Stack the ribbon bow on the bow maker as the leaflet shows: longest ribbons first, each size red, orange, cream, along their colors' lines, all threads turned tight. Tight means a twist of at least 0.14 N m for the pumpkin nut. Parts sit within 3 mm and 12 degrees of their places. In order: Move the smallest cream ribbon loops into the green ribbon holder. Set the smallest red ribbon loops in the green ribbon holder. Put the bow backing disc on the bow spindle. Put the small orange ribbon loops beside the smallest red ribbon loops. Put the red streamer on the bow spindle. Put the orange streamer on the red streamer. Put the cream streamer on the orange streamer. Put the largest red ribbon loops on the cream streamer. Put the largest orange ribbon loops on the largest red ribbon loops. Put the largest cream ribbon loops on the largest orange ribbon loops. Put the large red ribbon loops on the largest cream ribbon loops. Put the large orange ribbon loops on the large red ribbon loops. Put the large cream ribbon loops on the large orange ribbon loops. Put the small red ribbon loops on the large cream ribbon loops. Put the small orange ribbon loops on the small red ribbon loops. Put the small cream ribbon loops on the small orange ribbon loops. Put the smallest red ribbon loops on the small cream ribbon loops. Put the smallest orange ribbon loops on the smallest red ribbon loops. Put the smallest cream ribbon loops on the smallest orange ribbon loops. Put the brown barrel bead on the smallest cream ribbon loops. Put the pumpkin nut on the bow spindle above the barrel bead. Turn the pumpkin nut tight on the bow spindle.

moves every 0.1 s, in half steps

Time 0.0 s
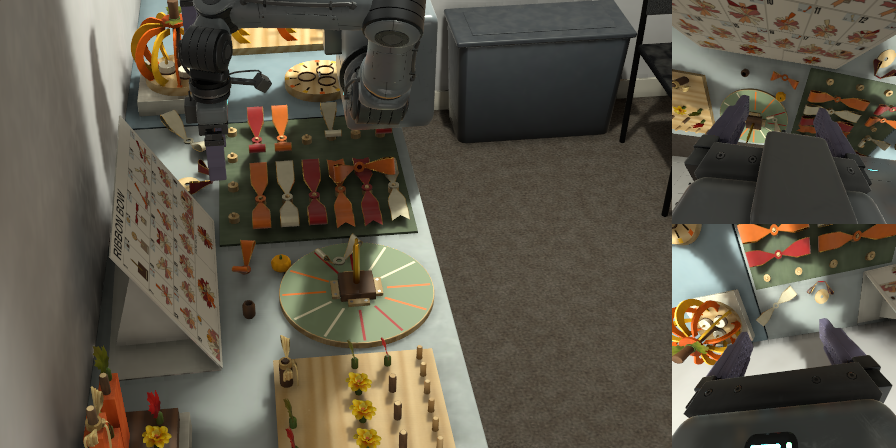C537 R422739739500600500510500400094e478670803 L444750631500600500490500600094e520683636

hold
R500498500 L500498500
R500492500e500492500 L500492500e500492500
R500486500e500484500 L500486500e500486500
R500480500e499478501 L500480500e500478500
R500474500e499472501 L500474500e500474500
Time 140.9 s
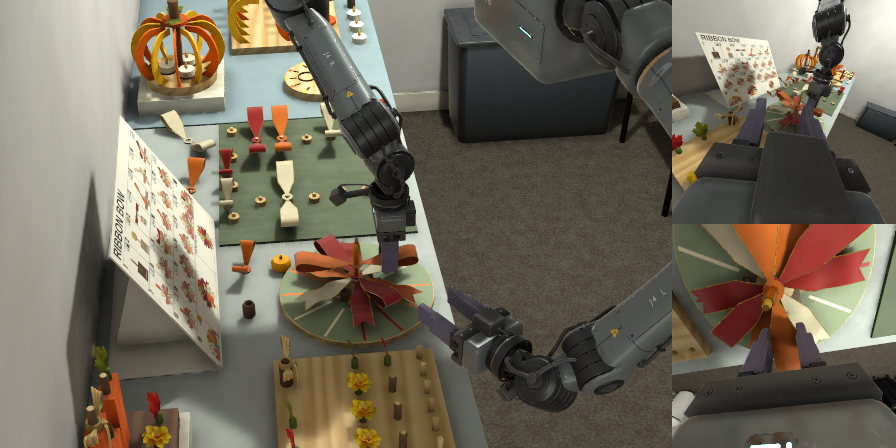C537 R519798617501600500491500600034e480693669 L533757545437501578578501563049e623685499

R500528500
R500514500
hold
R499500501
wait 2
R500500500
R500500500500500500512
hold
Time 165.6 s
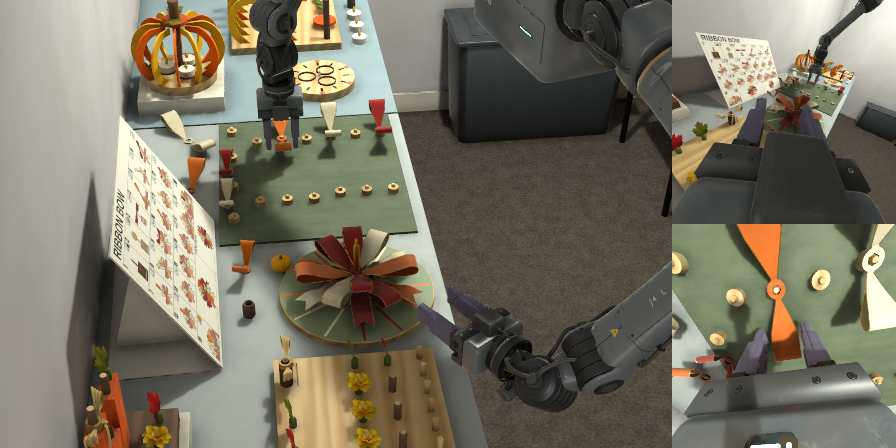C537 R465805728500600500600500509046e500674754 L533757545437501578578501563049e623685499

hold
hold
hold
R500500500500500500484
hold
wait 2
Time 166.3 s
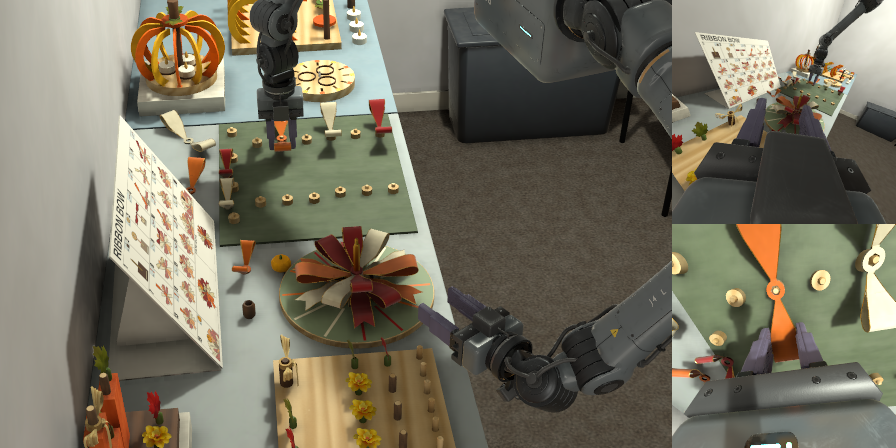C537 R465805728500600500600500509035e500674754 L533757545437501578578501563049e623685499

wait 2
R500496500
R500476500
R500454494
R511436474500496500500
R523426446500492500500
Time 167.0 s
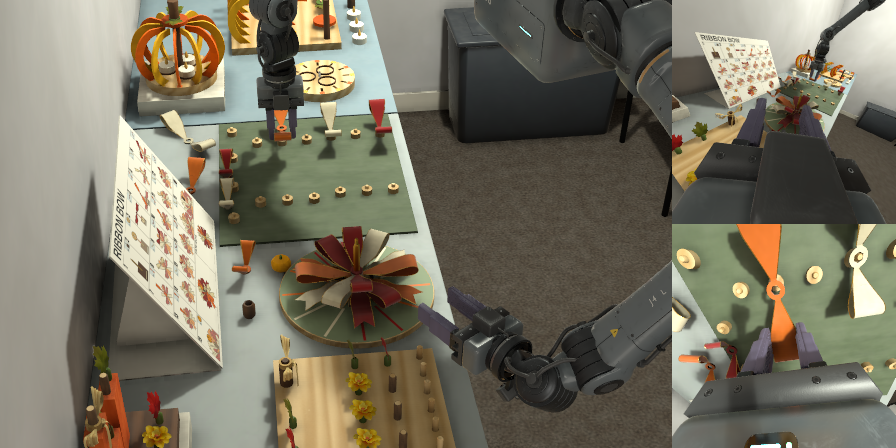C537 R466796726499600500599501511034e504670758 L533757545437501578578501563049e623685499

R534438422500484497500
R540454405500476497500
R546470394500472500500
R548480393500470500500
R548484393500468500500e445510447
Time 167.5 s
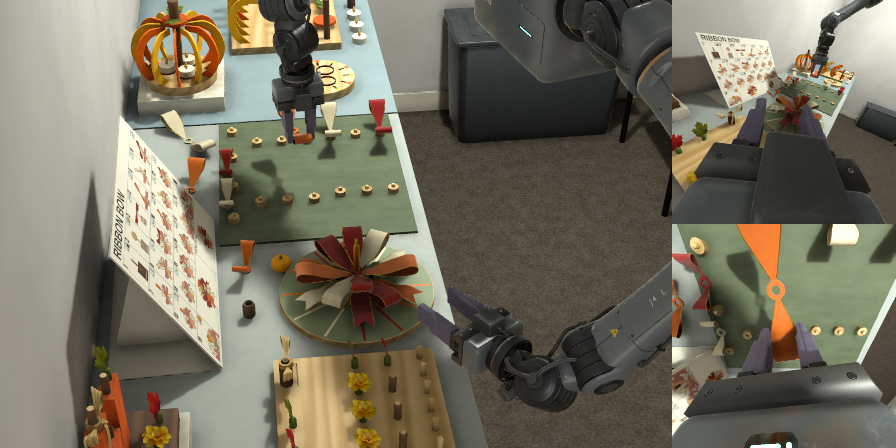C537 R476784703500600500596500530034e500669755 L533757545437501578578501563049e623686499

R548484393500470500500
R546484394499470499500
R549486394500470497500
R546484391500470500500e436514401
R546484391500470500500e439510390
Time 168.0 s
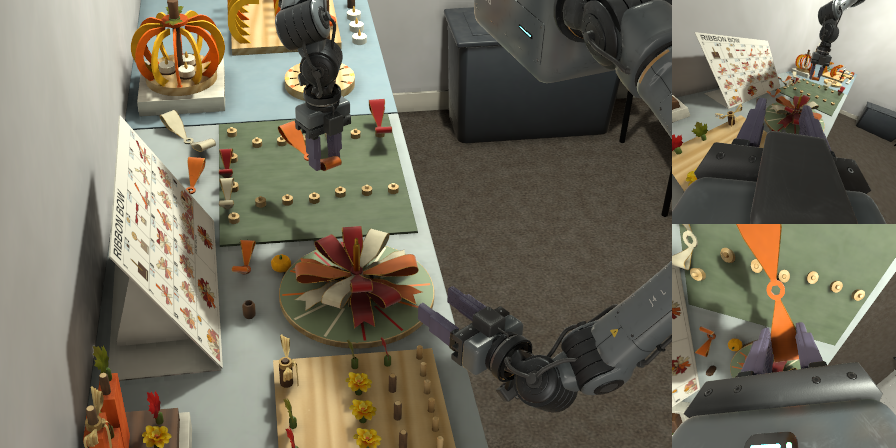C537 R489780673500600500583500556034e482673733 L533757545437501578578501563049e623686499

R546482394500470500500
R548484393500470500500
R548486393500470500500
R548488393500470500500e478508370
R548490393499470499500e491504369
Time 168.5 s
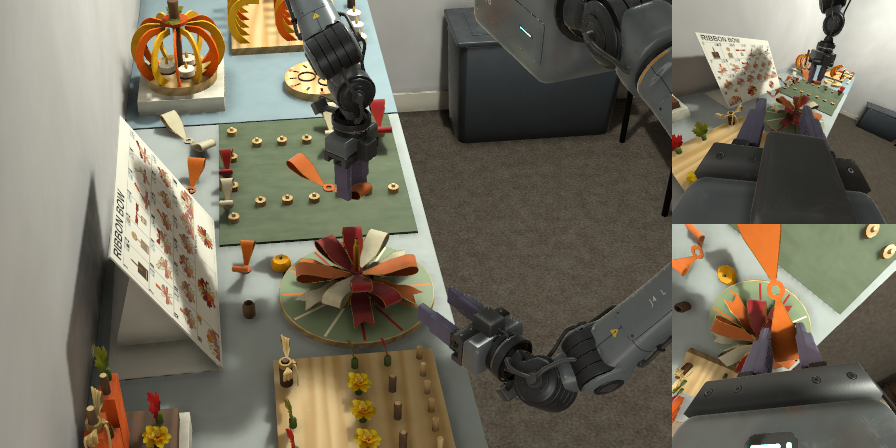C537 R504775640500600500560500580034e472676698 L533757545437501578578501563049e623686499

R546492391499470499500e501492366
R545494395500474500500e511482365
R542496404500480500500e520492383
R534500428500488500500e521502417
R523502451
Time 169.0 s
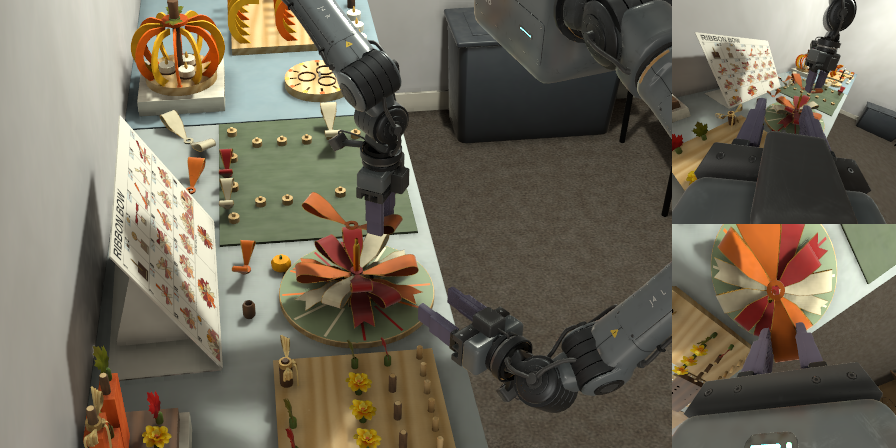C537 R516774613500600500542500591034e475675666 L533757545437501578578501563049e623686499

R509506475
R502510493
R500510500
R500508500
hold
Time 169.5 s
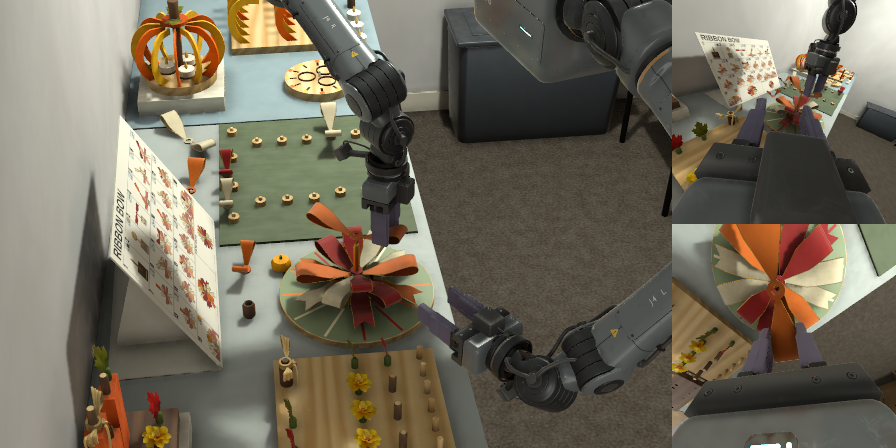C537 R517776610500600500542500591034e476677663 L533757545437501578578501563049e623686499

hold
hold
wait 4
R499504501
R500510503
R501520501
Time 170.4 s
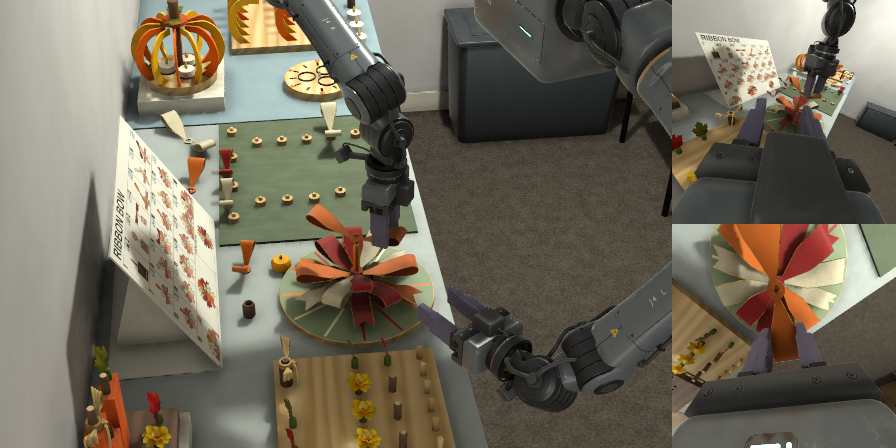C537 R517777610500600500542500591034e477677663 L533757545437501578578501563049e623686499

R500528500
R500532500
R500534500499498499500
R500546503
R500554503499498496500
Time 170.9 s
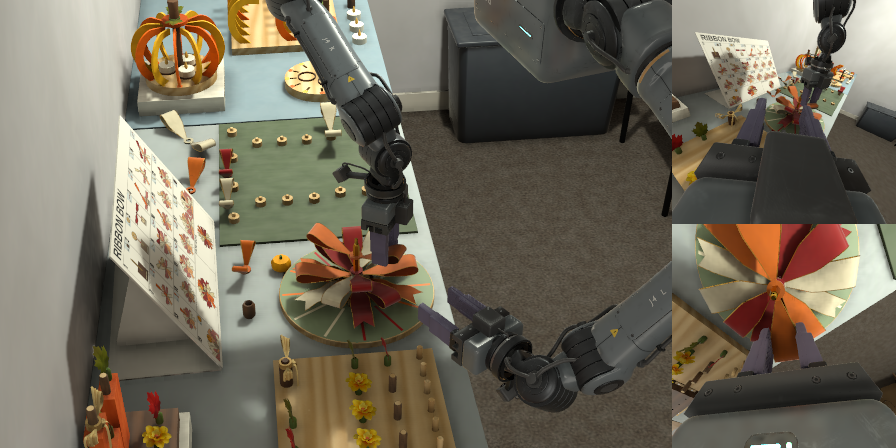C537 R517788610501600500541500591034e478683663 L533757545437501578578501563049e623686499

R501546501
R499532501499498499500
R500518500
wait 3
R500500500500500500512
hold
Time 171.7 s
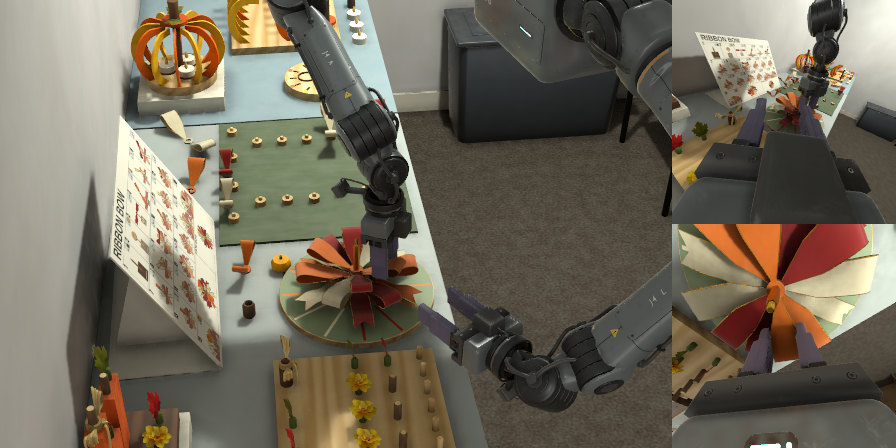C537 R517795610502600499540500592034e479688664 L533757545437501578578501563049e623686499

hold
hold
hold
hold
R500486500
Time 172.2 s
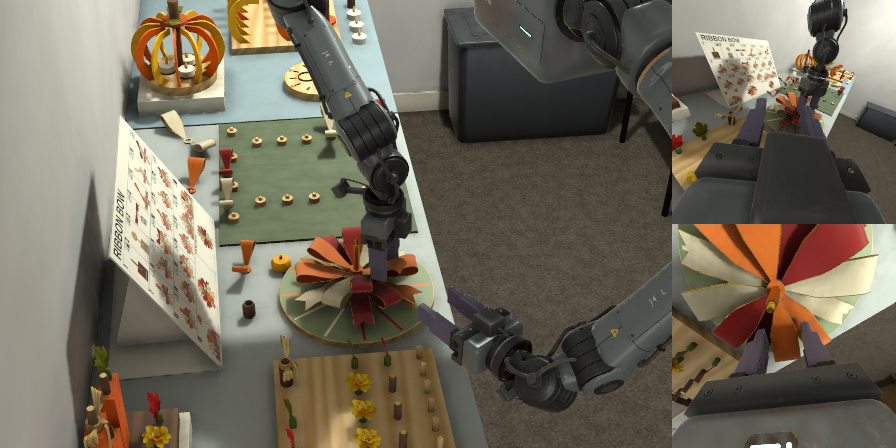C537 R517795610502600499540500592046e479688664 L533757545437501578578501563049e623686499

R499462501
R488438514e480456516
R473418536500502500500e470438539
R453422561501504501500
R436446581503508503500
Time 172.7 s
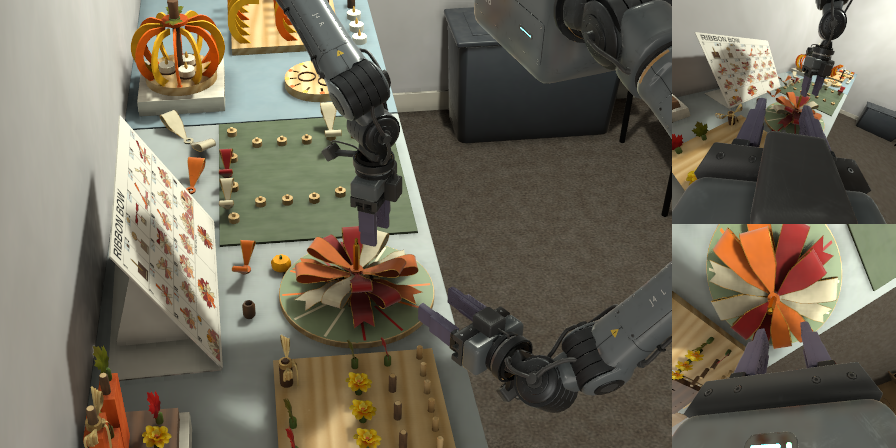C537 R511777618502600499541500591046e473676673 L533757545437501578578501563049e623686499

R427472595504510504500
R424490601504510507500
R421500600504512507500e498474606
R421502600504512504500e506474606
R420500602504510504500e515476604
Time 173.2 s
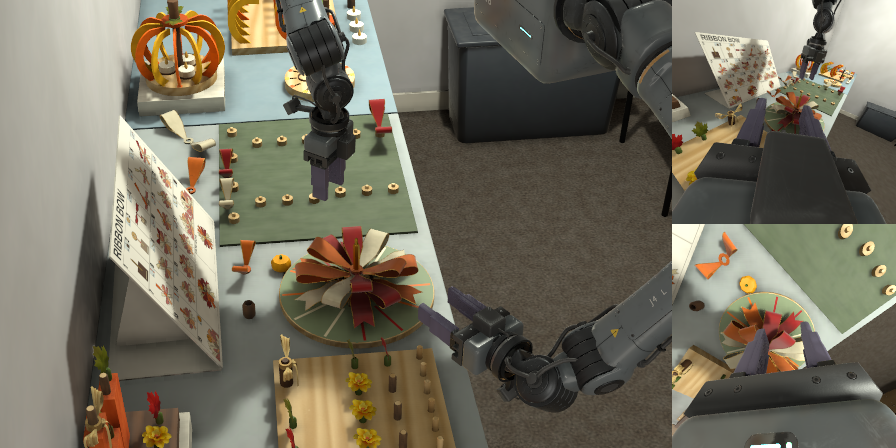C537 R490774645496600502551500586046e471667704 L533757545437501578578501563049e623685499

R421500603504510507500e522480603
R423500602504512507500e528482592
R423500602504512507500
R421500600503512506500
R423500602504512504500
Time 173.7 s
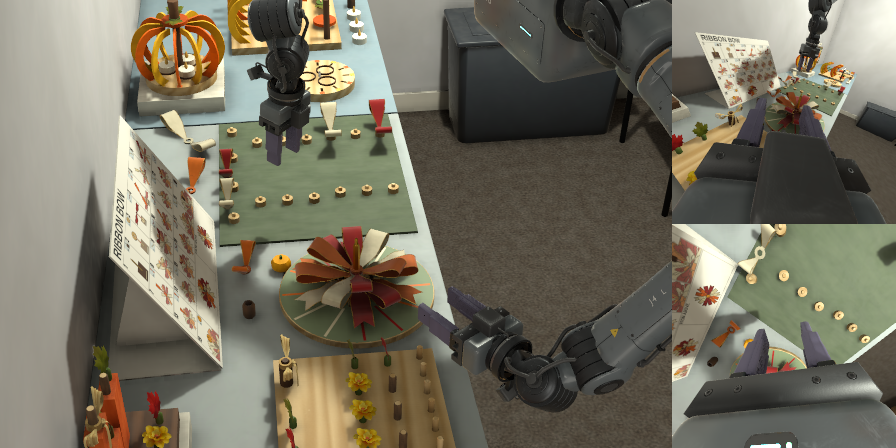C537 R470774671491599506559500581046e479663730 L533757545437501578578501563049e623685499

R421500600505512506500e537500566
R421500600505512506500e536506556
R423500602505512506500e531500545
R421500600505510506500e523496531
R421500600505510506500e516496520
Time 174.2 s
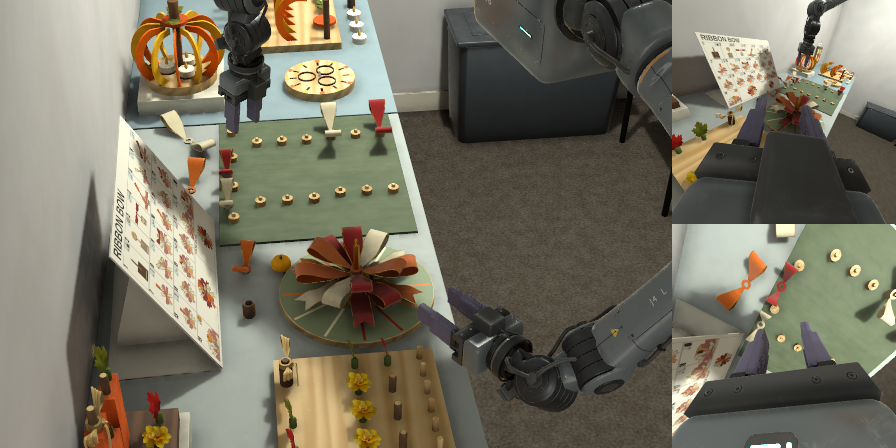C537 R446774703488598512568500573046e488663744 L533757545437501578578501563049e623685499

R423500602505512506500e512498516
R423510599505512506500e505510506 Le494498497
R427530595505512506500e496528493
R436558584504510504500
R449582569504508504500
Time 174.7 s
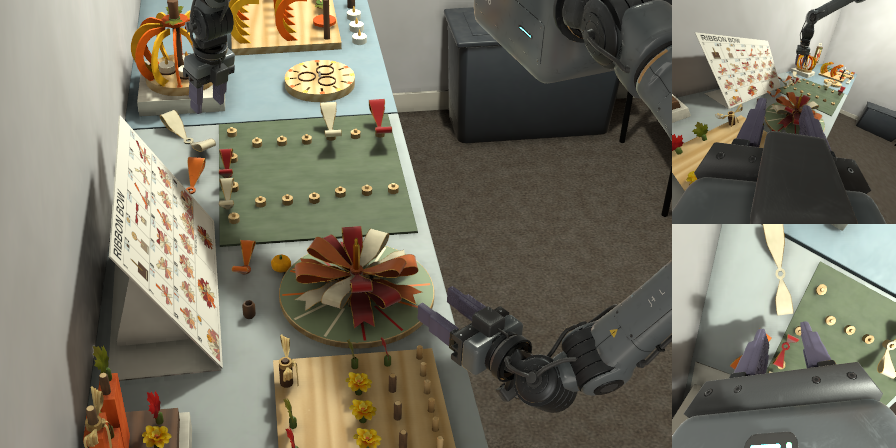C537 R425781730485597518576500565046e488668743 L533757545437501578578501563049e623685498

R463580548
R475564529501502501500
R484540515
R496518504
hold
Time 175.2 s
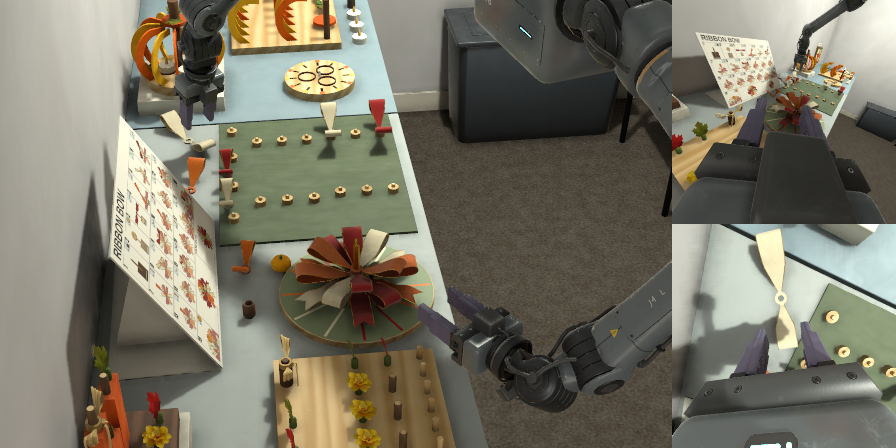C537 R419795738485597520577500563046e484678735 L533757545437501578578501563049e623685498

R500500500
hold
hold
hold
R503518497489500491500
R503536494478502482500
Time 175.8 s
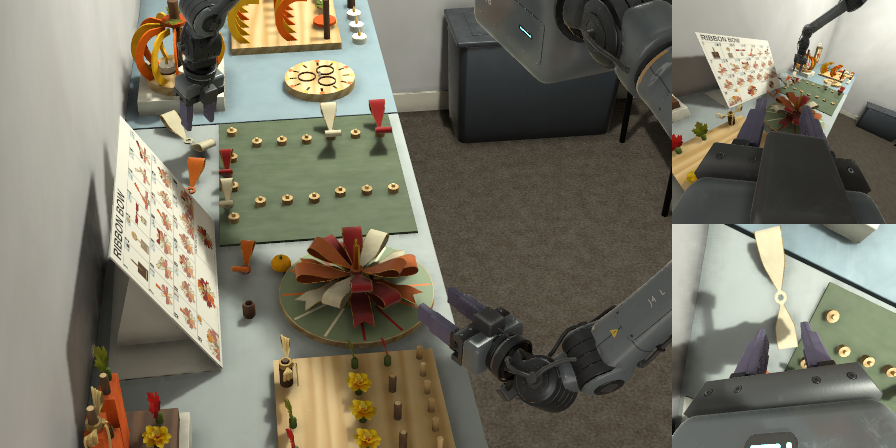C537 R419795738485597518577500563046e484679733 L533757545437501578578501563049e623685498

R503546494475502482500
R503550494477502484500
R504546496486500488500e497572423
R502538496
R499520501
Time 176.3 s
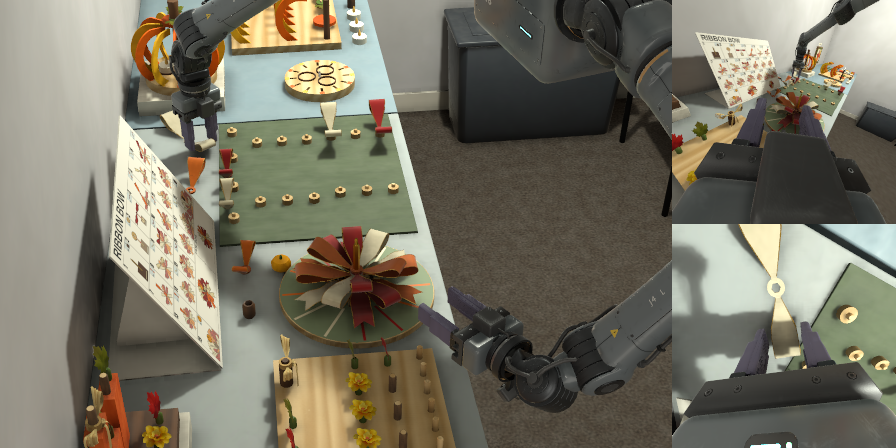C537 R420808736500600500578500563046e483697716 L533757545437501578578501563049e623685498

R499508501
hold
hold
R499498501500500500484
R499498501
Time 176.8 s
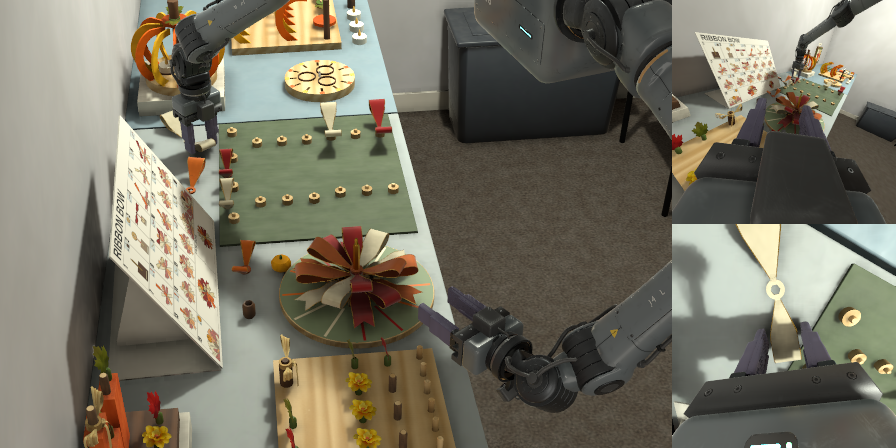C537 R420810737499600501578500562046e483698714 L533757545437501578578501563049e623685498

R500500500
hold
hold
hold
hold
R501482501
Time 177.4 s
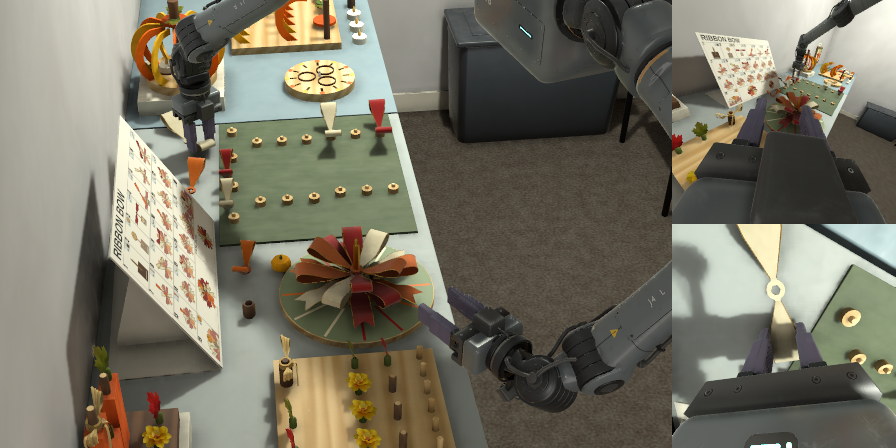C537 R420810737499600501578500562034e483698714 L533757545437501578578501563049e623685498

R503458500
R512442486499498499500
R528440466499494499500e515430587
R538440453499490499500e528444583
R553446437499480499500e533454573
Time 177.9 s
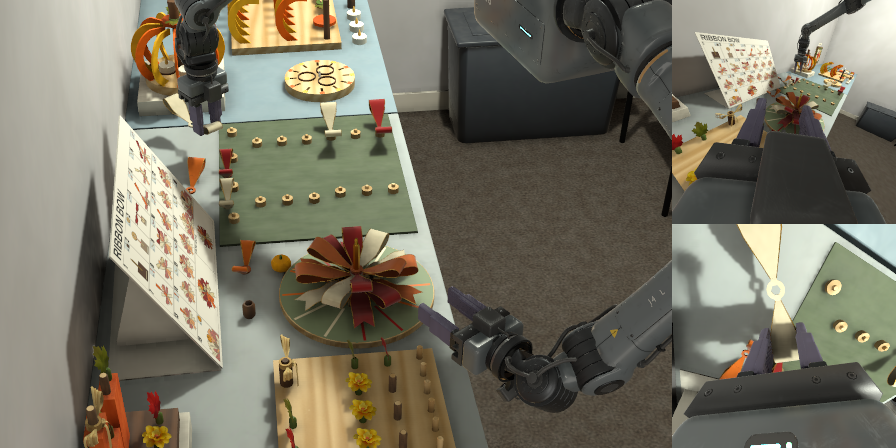C537 R426794729499600500574500567034e485681735 L533757545437501578578501563049e623685498

R568458418499468499500e529460558
R580472407499462499500
R581482405499460499500
R580484407499460499500
R581482405499460499500
